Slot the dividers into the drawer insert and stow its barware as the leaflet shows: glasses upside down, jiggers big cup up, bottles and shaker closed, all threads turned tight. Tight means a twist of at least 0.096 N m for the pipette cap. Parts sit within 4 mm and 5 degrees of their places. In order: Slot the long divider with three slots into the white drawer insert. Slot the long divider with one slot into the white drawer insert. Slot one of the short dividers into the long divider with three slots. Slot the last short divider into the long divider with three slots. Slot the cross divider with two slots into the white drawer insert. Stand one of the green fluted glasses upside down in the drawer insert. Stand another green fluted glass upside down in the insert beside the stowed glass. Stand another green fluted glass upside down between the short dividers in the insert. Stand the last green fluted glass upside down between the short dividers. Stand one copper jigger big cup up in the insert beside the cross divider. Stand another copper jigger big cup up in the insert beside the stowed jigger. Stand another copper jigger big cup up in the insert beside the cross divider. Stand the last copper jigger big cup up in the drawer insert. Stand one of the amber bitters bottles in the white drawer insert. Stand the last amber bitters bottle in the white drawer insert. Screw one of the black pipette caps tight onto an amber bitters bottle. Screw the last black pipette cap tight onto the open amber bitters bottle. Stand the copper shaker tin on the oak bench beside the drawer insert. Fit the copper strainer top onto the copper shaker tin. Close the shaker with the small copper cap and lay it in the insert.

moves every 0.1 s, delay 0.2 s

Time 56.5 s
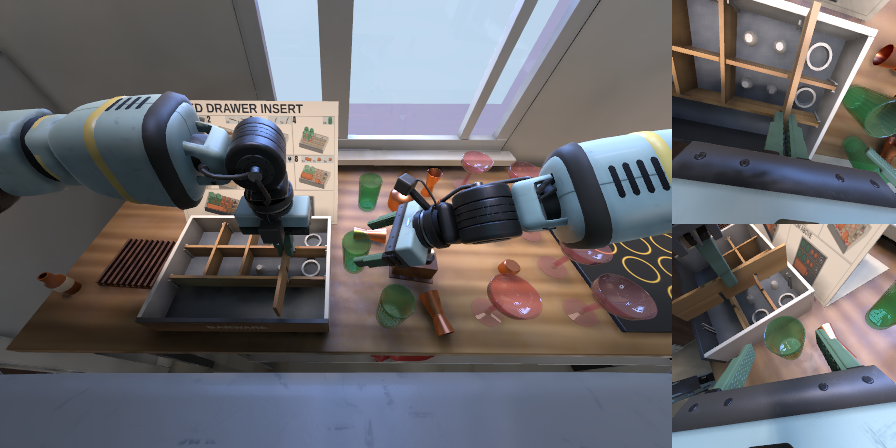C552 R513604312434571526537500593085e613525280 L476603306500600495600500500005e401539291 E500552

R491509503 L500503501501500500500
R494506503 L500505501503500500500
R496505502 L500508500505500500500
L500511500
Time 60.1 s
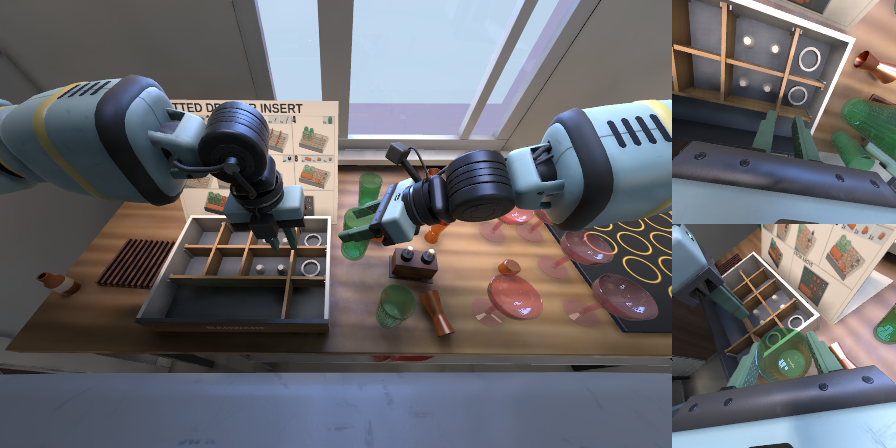C552 R506590314428565522542516589060e613524280 L477594306511599500599489503031e395536287 E500552

R494481499487507513500 L503472500501494483500
R493486499487507513500 L502476500501494483500
R492490499488507513500 L500480499501495483500
R491493499488506513500 L499485498500495482500
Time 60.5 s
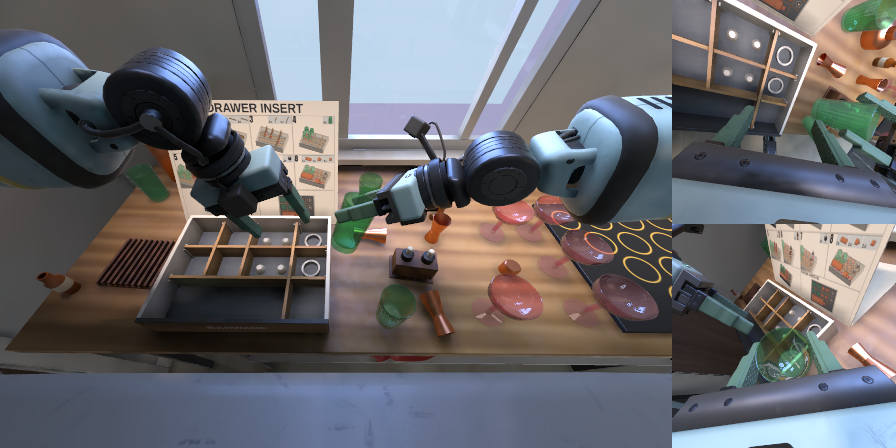C552 R504579314418555518545541579060e618527277 L478579306536593505593464511082e385536280 E500552

R490495498487506513500 L498488497501494482500
R490497499487507512500 L496492497501494483500
R490497498487507512500 L495495496501495483500
R490497498487507513500 L495497496501495483500
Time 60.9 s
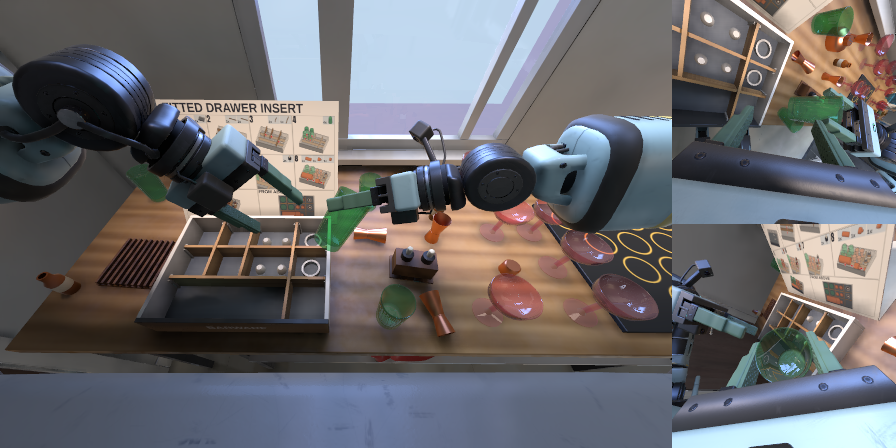C552 R500575313411541518542564564060e619533277 L478572305559580510579441517082e375540271 E500552

R490498499488507513500 L495497496501495483500
R490498499488507512500 L494497496501495483500
R490498499487507512500 L494497496500494482500
R490497499487506513500 L494497496500494482500
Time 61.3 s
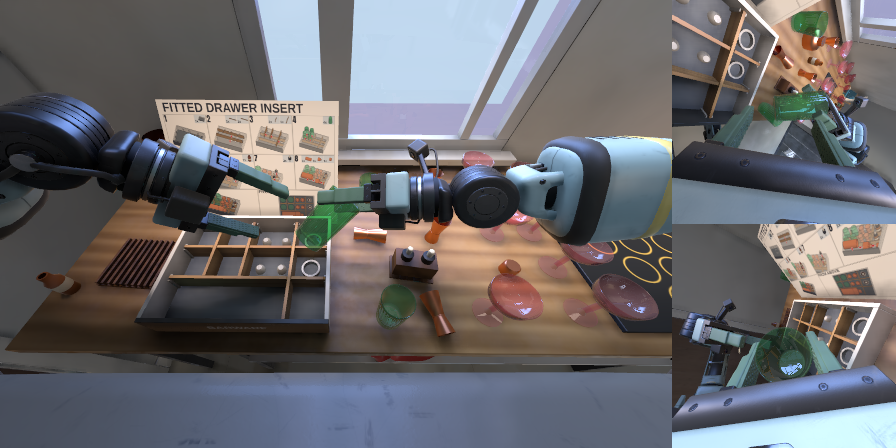C552 R496574313406527521534582545060e617534279 L475570304576563517559422522082e366547259 E500552

R491498499488506513500 L493496496501495483500
R492498500488507513500 L493496497501495483500
R491498500487507513500 L494497496501495483500
R491498500488506512500 L494498496501495484500
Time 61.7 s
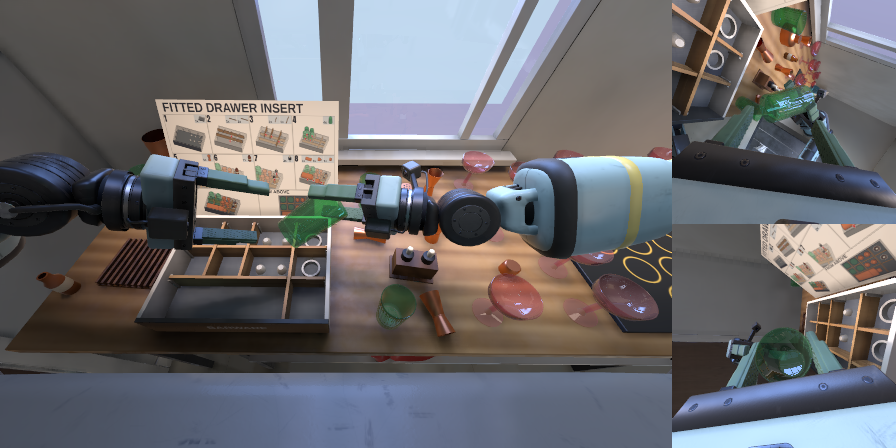C552 R492573313405514527521595525060e614538282 L472568302588540525534409525082e360551246 E500552

R493498500491505509500 L495500497501496486500
R495498499492504508500 L496502499501496487500
R496499500494503506500 L499507500501496488500e500517491
R498500500497502503500 L503512501501497489500e503522497
